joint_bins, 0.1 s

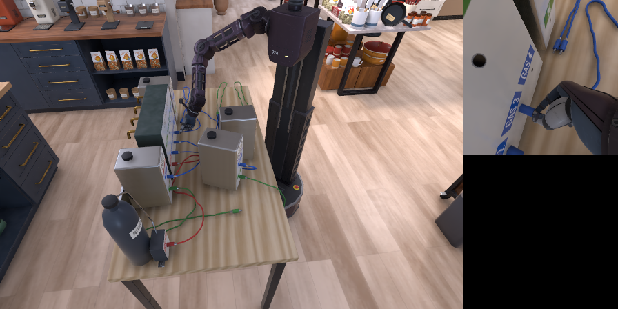R joints 52 49 -101 76 31 -43 -136, 516 -339 933, 85 5 -53, -45 -46 -76, 0, tips 11 33 104, 13 47 106, 5 37 53, -9 36 47, -18 35 43. Torso joints 912. Base. Camera 1166 546 1830, -54 -44 -71, -63 78 0

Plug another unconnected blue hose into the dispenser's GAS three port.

128 129 128 130 127 127 129 6 127 118 130 126 138 130 128 128 128 128 128 130 128 128 130 128 128 128 128
